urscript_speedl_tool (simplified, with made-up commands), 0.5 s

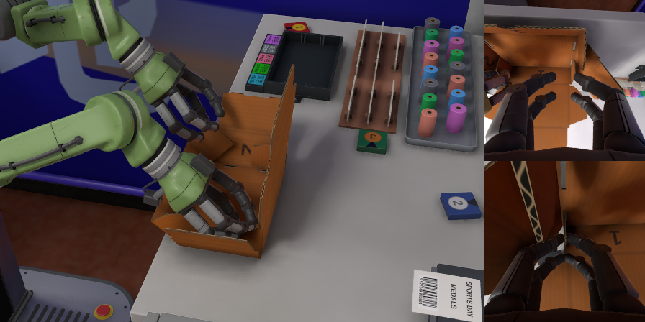R -6 742 746, 70 69 -16, 23 -1 97, 0, tips 18 -6 147, 18 8 147, -18 6 145, -18 -5 145. L -64 690 946, 68 72 -15, 21 0 98, 26, tips 19 22 146, 18 -20 146, -18 -21 147, -18 19 146. Base. Camera 805, 0 63 77, 100 1 0

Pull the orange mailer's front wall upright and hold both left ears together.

right: speedl(in_tool([0.000, 0.001, 0.000, 0.00, 0.00, 0.00]), a=5)
right: rq_move(255)
right: set_thumb([0.000, 0.000, 0.000])
right: set_index([0.000, 0.000, 0.000])
right: set_middle([0.000, 0.000, 0.000])
right: set_ring([0.000, 0.000, 0.000])
left: speedl(in_tool([0.024, 0.044, 0.048, 0.01, -0.36, 0.00]), a=5)
left: rq_move(222)
left: set_thumb([0.000, -0.009, -0.001])
left: set_index([0.000, 0.010, -0.001])
left: set_middle([0.000, 0.010, 0.000])
left: set_ring([0.000, -0.010, 0.000])
set_base([0.000, 0.000, 0.000])
